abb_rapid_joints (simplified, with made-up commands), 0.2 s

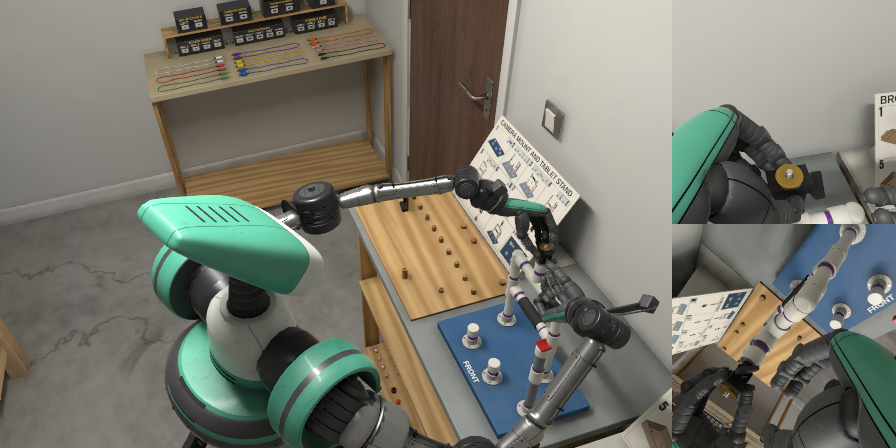R joints 42 41 5 93 89 -94 132, 558 -279 374, 44 89 9, 14 4 -99, 30, tips 14 24 124, 24 69 126, 6 70 125, -10 40 66, -21 39 59. L joints 97 -4 -75 45 91 -46 37, 623 -221 359, -14 -63 -76, -94 34 -11, 21, tips 13 -29 124, 16 -64 125, 2 -64 125, -13 -56 120, -28 -60 109. Torso joints 285. Base. Camera -278 -688 1298, 45 60 -66, 76 -65 -7
T_ROB_R: MoveAbsJ [42.2,41.5,5.4,92.8,88.8,-93.6,132.2], v10, fine, tool0;
T_ROB_R: g_MoveTo 30.1;
T_ROB_R: Set_thumb [14.5,24.3,124.2];
T_ROB_R: Set_index [23.5,69.2,125.6];
T_ROB_R: Set_middle [5.9,69.6,125.4];
T_ROB_R: Set_ring [-9.7,39.9,66.0];
T_ROB_R: Set_little [-21.0,39.3,59.3];
T_ROB_L: MoveAbsJ [96.9,-4.4,-75.1,45.0,91.3,-45.5,37.5], v10, fine, tool0;
T_ROB_L: g_MoveTo 20.6;
T_ROB_L: Set_thumb [13.2,-28.9,124.3];
T_ROB_L: Set_index [16.0,-64.4,125.0];
T_ROB_L: Set_middle [2.2,-64.4,125.1];
T_ROB_L: Set_ring [-12.7,-55.7,120.5];
T_ROB_L: Set_little [-27.8,-59.7,108.9];
Set_torso [284.8];
Set_base [0.0,0.0,0.0];

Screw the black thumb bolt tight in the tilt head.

T_ROB_R: MoveAbsJ [44.9,43.6,5.9,95.2,93.4,-99.6,140.4], v200, fine, tool0;
T_ROB_R: g_MoveTo 30.6;
T_ROB_R: Set_thumb [14.3,24.3,124.5];
T_ROB_R: Set_index [23.5,69.9,125.3];
T_ROB_R: Set_middle [6.0,69.9,125.6];
T_ROB_R: Set_ring [-9.8,39.7,66.0];
T_ROB_R: Set_little [-20.6,39.3,59.3];
T_ROB_L: MoveAbsJ [97.0,-4.4,-74.9,44.7,91.4,-45.7,37.2], v20, fine, tool0;
T_ROB_L: g_MoveTo 36.5;
T_ROB_L: Set_thumb [13.7,-18.8,123.9];
T_ROB_L: Set_index [18.0,-74.5,125.1];
T_ROB_L: Set_middle [2.7,-74.1,125.2];
T_ROB_L: Set_ring [-12.7,-70.7,121.5];
T_ROB_L: Set_little [-27.3,-71.2,109.4];
Set_base [-0.1,0.0,0.0];
